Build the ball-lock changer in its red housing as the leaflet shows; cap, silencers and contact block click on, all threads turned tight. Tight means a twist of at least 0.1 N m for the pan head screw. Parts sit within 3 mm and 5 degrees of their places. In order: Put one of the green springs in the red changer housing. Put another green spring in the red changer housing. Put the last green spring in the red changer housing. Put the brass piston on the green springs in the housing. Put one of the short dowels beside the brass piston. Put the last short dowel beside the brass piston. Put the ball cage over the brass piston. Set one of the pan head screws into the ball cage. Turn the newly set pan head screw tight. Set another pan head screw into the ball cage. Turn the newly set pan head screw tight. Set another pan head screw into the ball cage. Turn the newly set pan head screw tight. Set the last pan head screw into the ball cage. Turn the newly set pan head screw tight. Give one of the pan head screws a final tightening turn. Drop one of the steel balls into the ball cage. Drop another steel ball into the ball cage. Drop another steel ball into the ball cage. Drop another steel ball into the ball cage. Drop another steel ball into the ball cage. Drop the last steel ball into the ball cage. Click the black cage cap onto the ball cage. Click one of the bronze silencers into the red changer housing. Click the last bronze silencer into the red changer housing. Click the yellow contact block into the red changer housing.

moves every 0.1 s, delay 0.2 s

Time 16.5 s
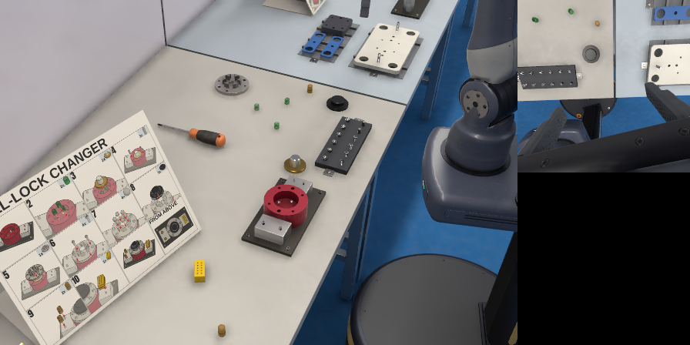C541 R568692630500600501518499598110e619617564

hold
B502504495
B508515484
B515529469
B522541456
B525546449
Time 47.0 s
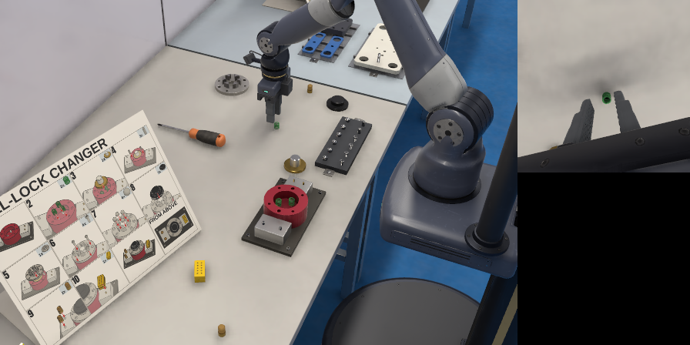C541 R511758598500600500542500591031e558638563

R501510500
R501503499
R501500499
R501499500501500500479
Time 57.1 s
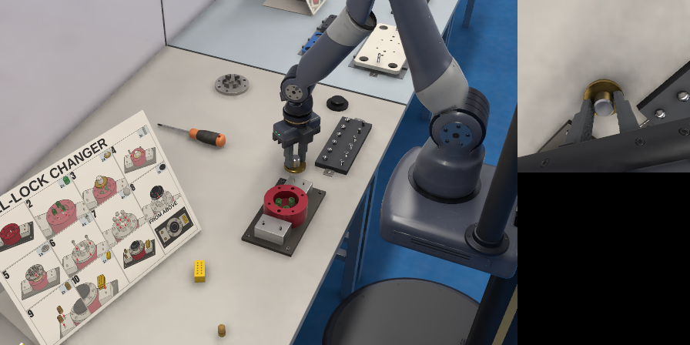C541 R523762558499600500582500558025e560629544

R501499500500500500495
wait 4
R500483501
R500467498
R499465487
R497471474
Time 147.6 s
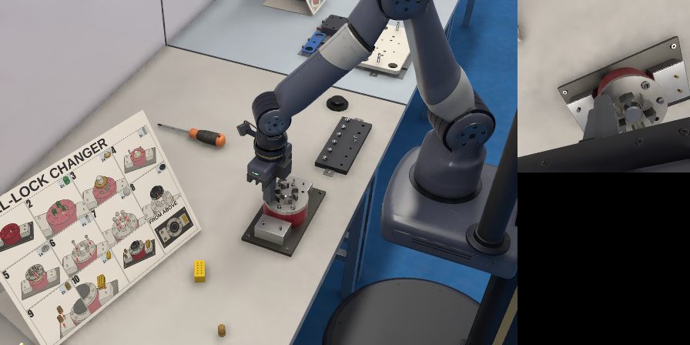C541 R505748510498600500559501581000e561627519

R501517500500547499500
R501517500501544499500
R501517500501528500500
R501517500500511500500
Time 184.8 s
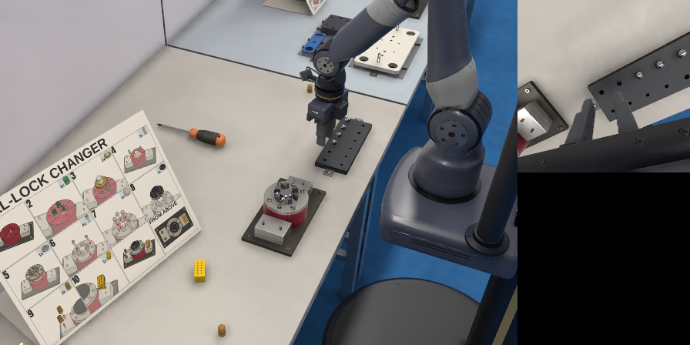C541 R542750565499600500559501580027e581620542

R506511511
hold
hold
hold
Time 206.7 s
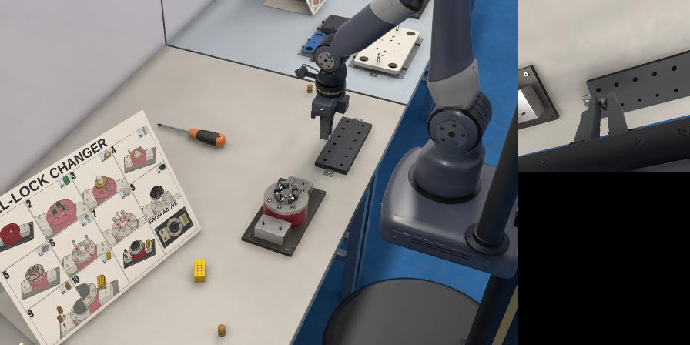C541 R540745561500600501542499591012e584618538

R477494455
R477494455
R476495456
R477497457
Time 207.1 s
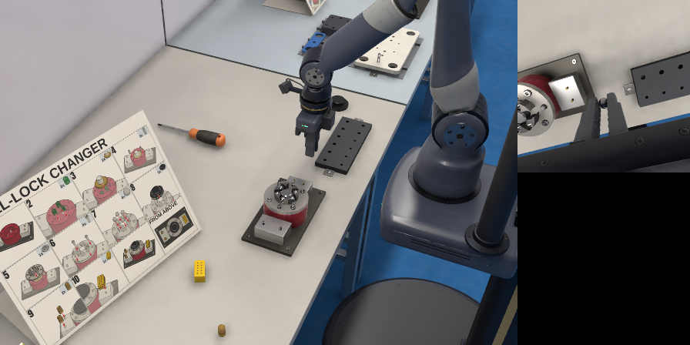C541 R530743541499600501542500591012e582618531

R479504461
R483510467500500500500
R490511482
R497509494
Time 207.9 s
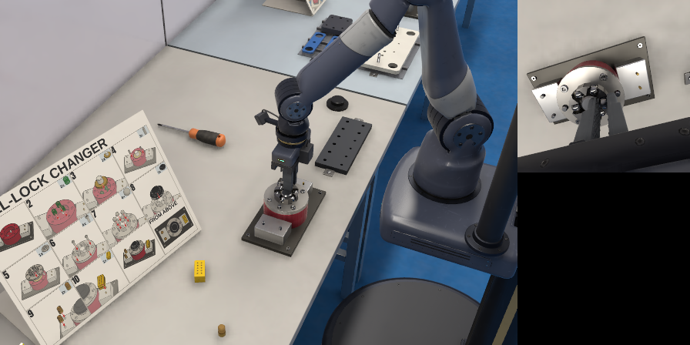C541 R517745518499600500542500591012e571622523

R501501501500500500510
R501501501500500500506
hold
R500499501
hold
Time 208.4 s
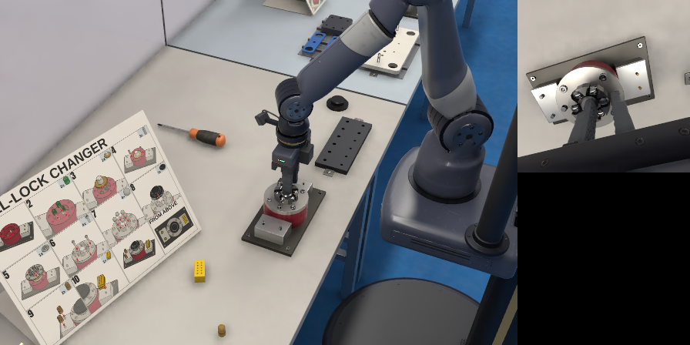C541 R517746518499600500542500591019e571622523

R500495500
R502491503
R506486515
R511484530500500500540
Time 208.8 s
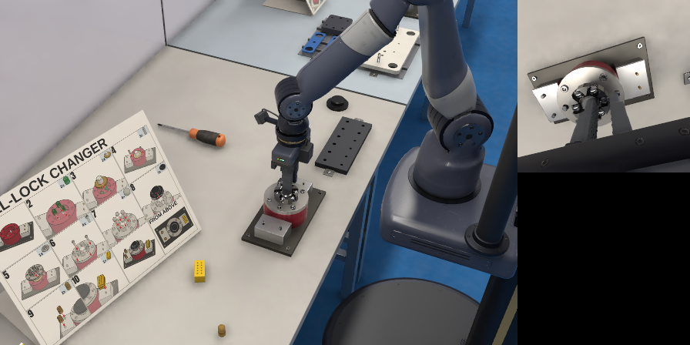C541 R517744518499600500542500591018e572622523

R515490541500500500540
R517499547500500500540
R518504549500500500532
R518506550
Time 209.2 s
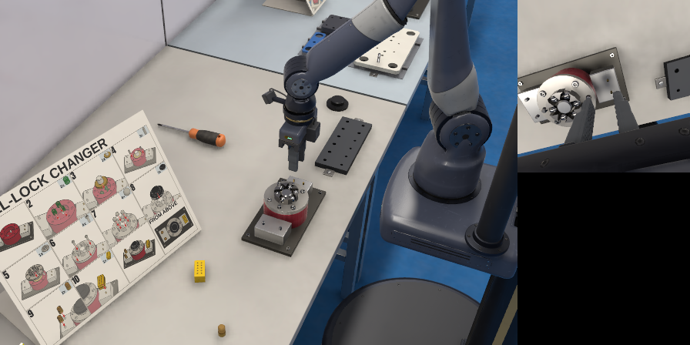C541 R522740532499600500542500591033e579619527

R518506549
R518506549
R518506550
R518507550
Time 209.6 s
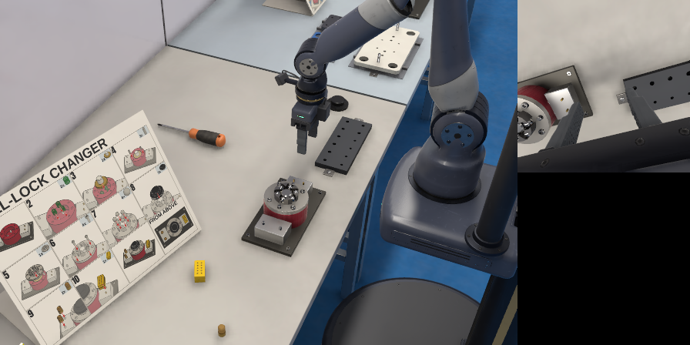C541 R530742553499600500542501591060e581619535

R517507550
R517506550
R518506550
R517506549
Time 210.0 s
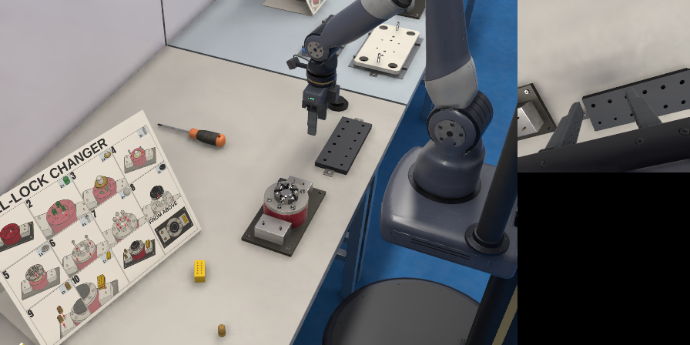C541 R537745575499600500542500591060e581620543

R517507549
R518507550
R518506550
R517507550
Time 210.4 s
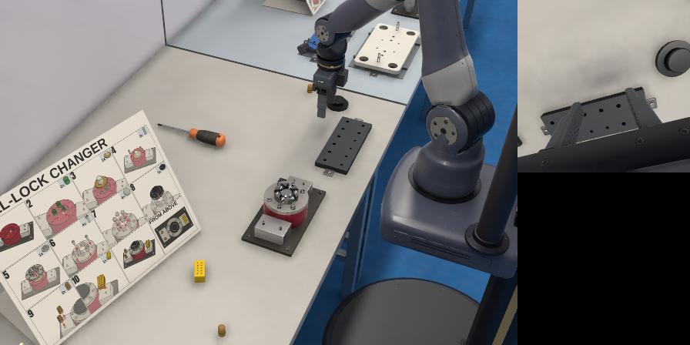C541 R545748596499600500542500591060e581623555

R517509549
R516512546
R512514533
R507514521
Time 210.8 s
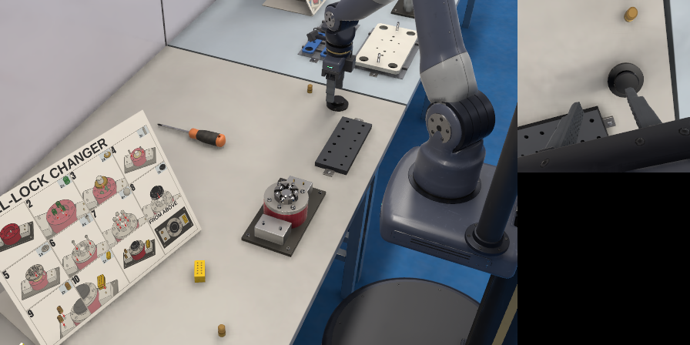C541 R553751618499600500542500591060e582629568

R503509509
R501503502
hold
hold
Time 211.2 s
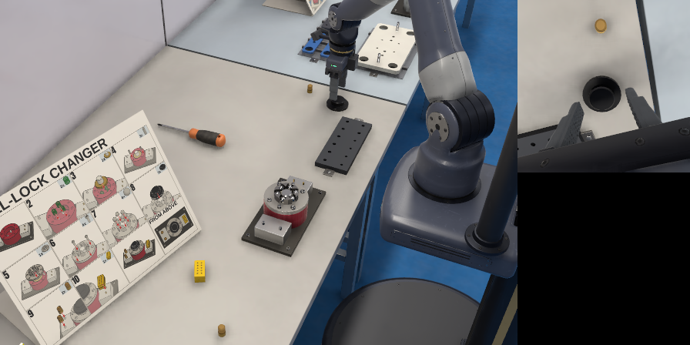C541 R555756625500600501542499591060e581634576

hold
R501506497
R502513495
R502516496
R501514498
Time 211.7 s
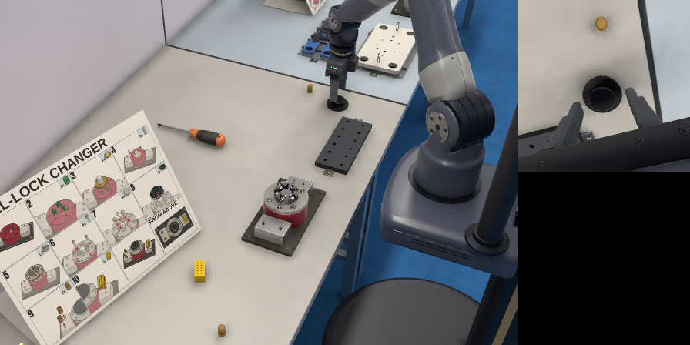C541 R556758625500600501542499591060e581634576

R501509499
hold
hold
R500499500500500500469
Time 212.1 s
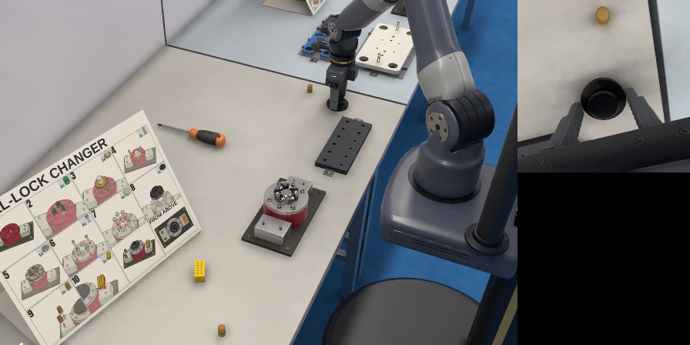C541 R556763624500600501542499591060e580637579

hold
hold
hold
hold
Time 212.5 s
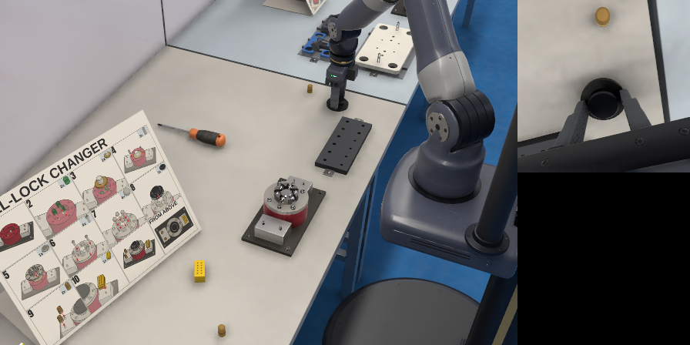C541 R556763624500600501542499591041e580637579

hold
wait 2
R501483499
R500468497
R495465485
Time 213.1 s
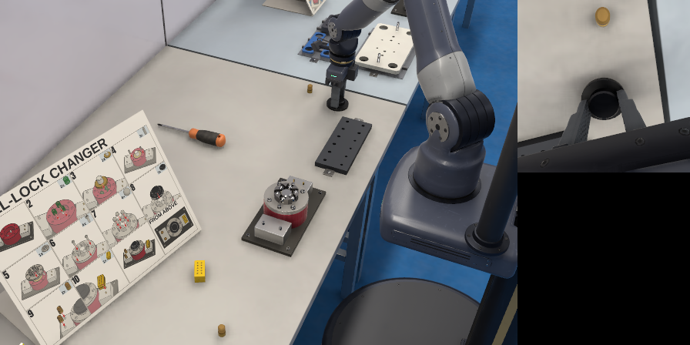C541 R556762624500600501542499591038e579637579

R490472471
R486480460
R484488453
R483492451
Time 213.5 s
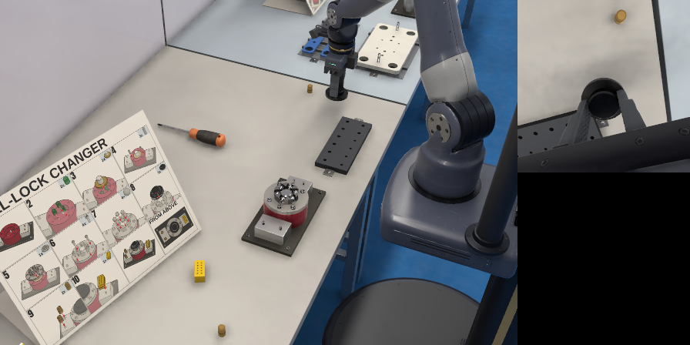C541 R553749616500600501542499591038e582629568

R483493451
R483494451
R483495450
R483495451
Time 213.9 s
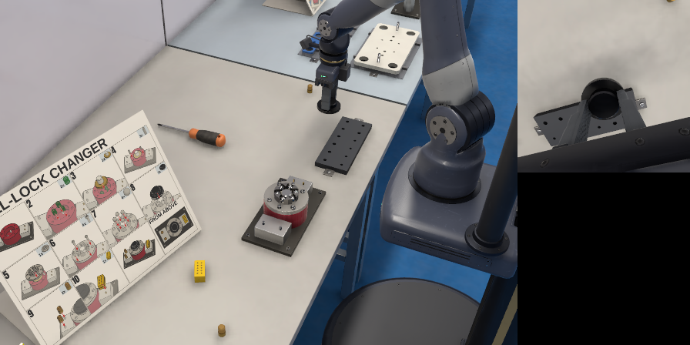C541 R545745594500600501542499591038e582623555

R482494451
R482494451
R482494451
R483494451
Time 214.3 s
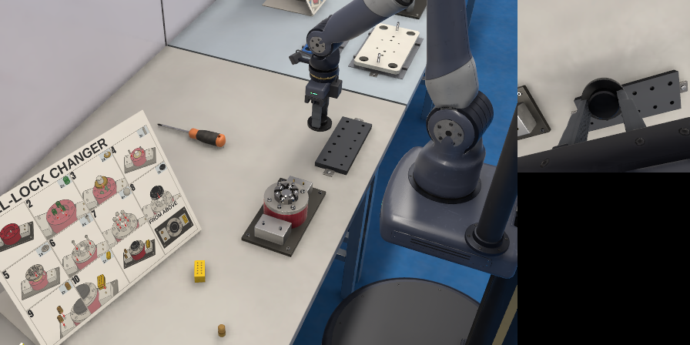C541 R537743573500600501542499591038e582620544

R483494451
R482494451
R481494452
R481494452
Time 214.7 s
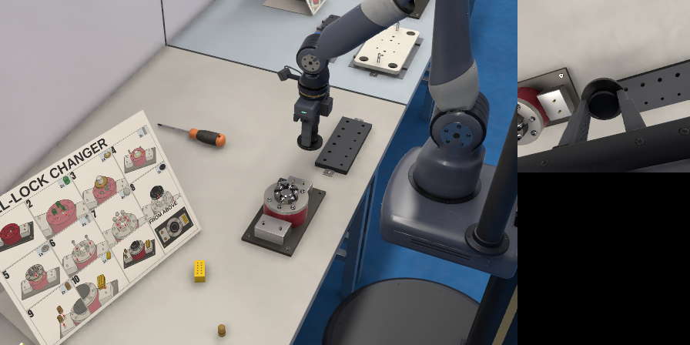C541 R530741552500600501542499591038e583618535

R482495451
R482496450
R482498452
R484504459
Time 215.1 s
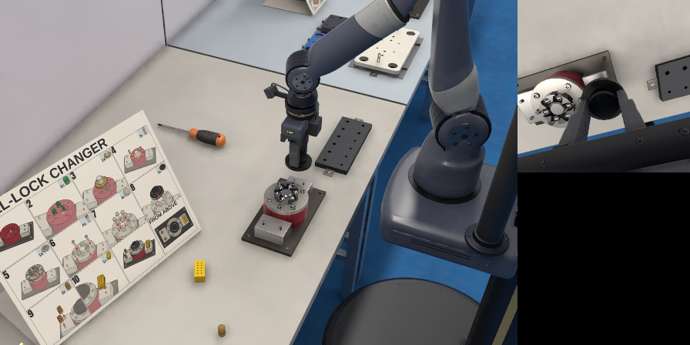C541 R522738530499600501542499591038e581619528

R487510468
R493510483
R497506495
R500502500
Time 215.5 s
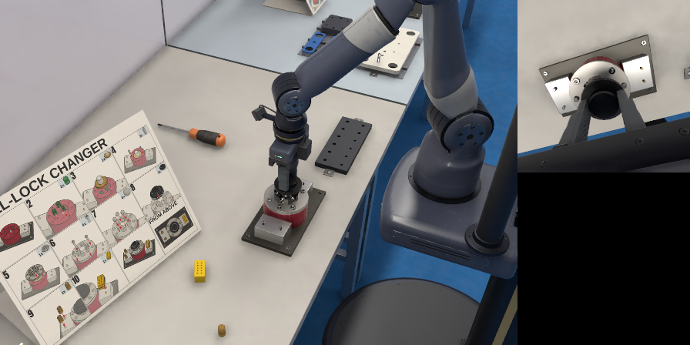C541 R515741514500600501542500591038e574621522

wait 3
R501500501
R501502501
R501503501
R501504500
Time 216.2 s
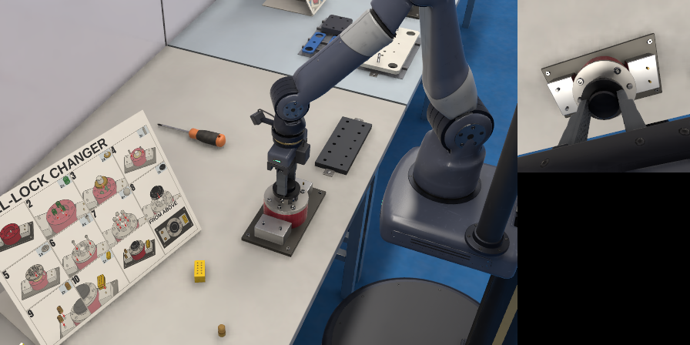C541 R515742513499600500542500591038e572622521

R501503500
hold
hold
R500501500
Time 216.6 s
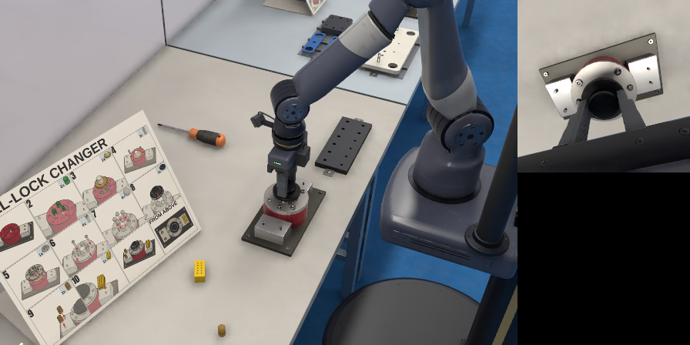C541 R515743513499600500542500591038e571622521

R500503501
R501504501
R501505500
R501506500
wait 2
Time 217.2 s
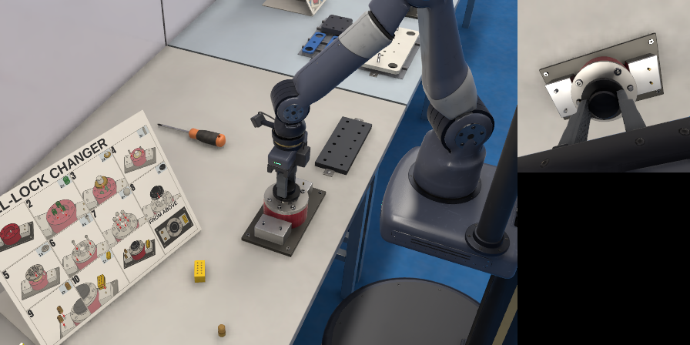C541 R515744513499600500542500591038e571622521

R501502500
R501499500
R501498500
hold
hold
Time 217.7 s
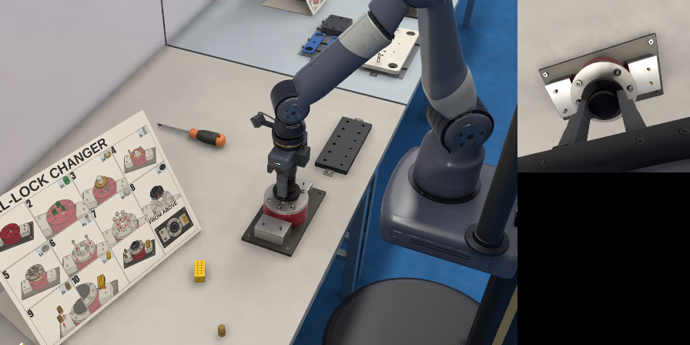C541 R515744513499600500542500591038e571622521

R501499500
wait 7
R501499500500500500510
R501499500500500500508
hold
hold
R500498501
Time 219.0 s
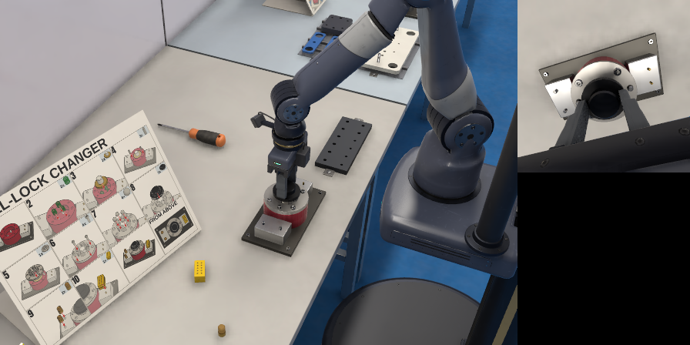C541 R515744513499600500542500591046e571622521

R500490501
R501482504
R504480519
R507484535500500500484
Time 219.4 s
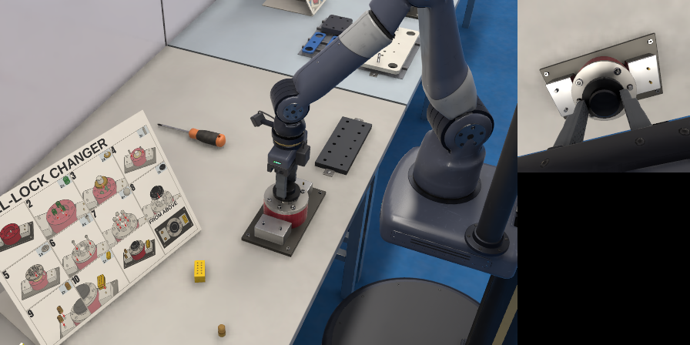C541 R515742513499600500542500591046e572622521

R509493546
R509501551
R509506554
R510507554
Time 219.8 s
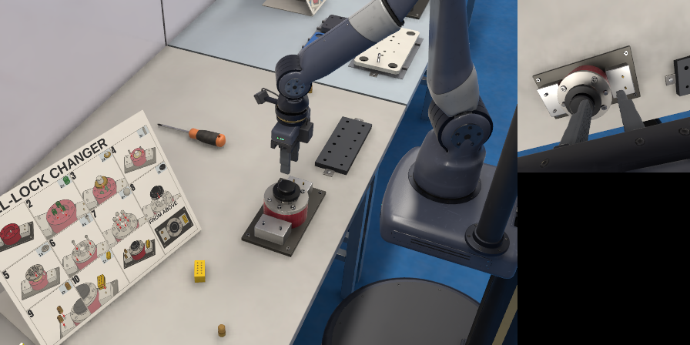C541 R517736526499600500542500591032e579619526

R510508554
R509507553
R509507554
R509508554
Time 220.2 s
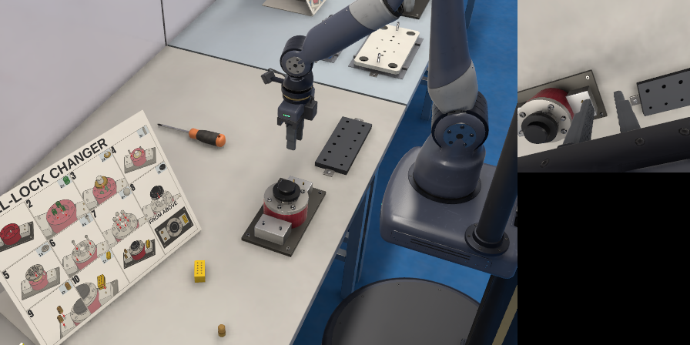C541 R521738549499600500542500591030e579619534

R510508554
R510507554
R509507553
R509508553
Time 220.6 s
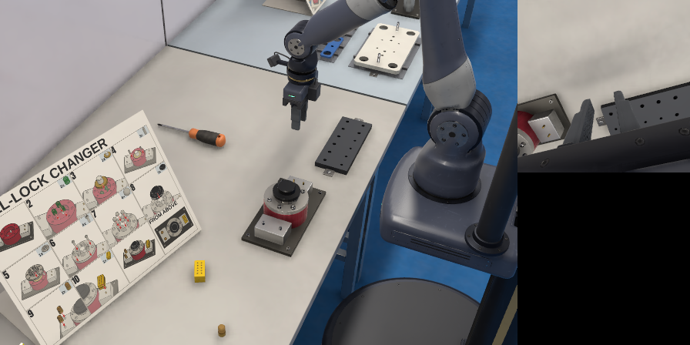C541 R525742573499600500542500591030e576622544

R509508553
R509508554
R509507553
R509507553
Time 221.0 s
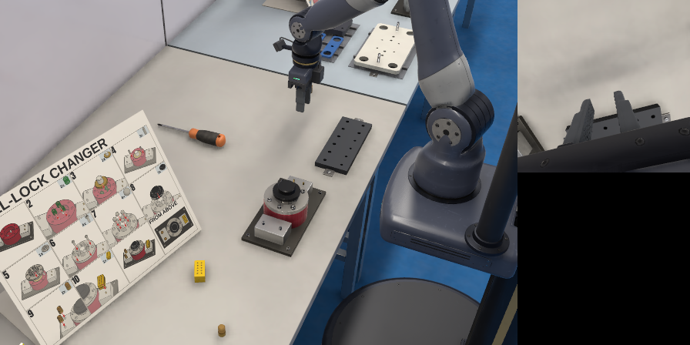C541 R529745596499600500542500591030e574626556

R509507553
R509508553
R509510552
R509513548
